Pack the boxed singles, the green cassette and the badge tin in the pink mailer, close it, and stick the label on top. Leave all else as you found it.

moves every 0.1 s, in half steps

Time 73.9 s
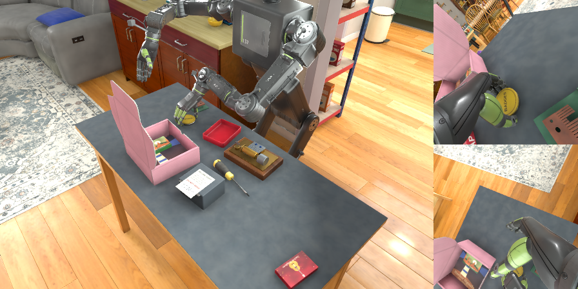C540 R423673569511560421442569544096t516488623i521606624m504607625r487607621l472605602e456637668 L466724557499600499588501547065t515495624i521415625m504415625r488417622l472395602e532676504

Lm500505500r500505500
Lt500493501i499503500m500501500r500503500
Lt501485500i499507500m500502500l500501500
Lt501478499i499510499m500504499l500501501
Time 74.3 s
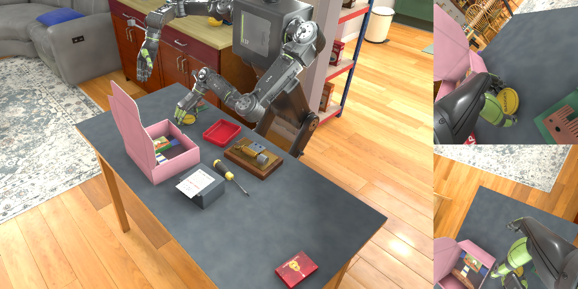C540 R424673569511560421442569544096t516488623i521606624m504607625r487607621l472605602e456637668 L466724557499600499588501547063t515494624i521417625m504416625r488421622l472396602e532676504

Lt501478498
Lt501479498i500510499m501506499r500501500
Lt501479498i500511499
hold
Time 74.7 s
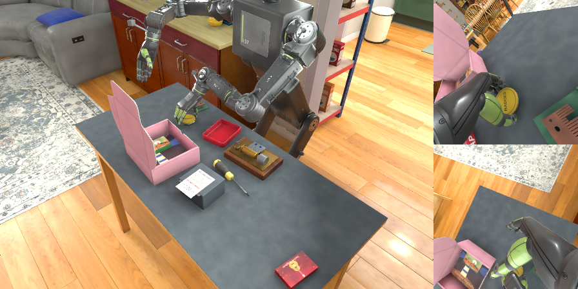C540 R423673569511560421442569544096t516488623i521606624m504607625r487607621l472605602e456637668 L466724557499600500588501547061t515492624i521417625m504416625r488421622l472396603e532676504

hold
L501486499
L501470499
L501448499
L503430494
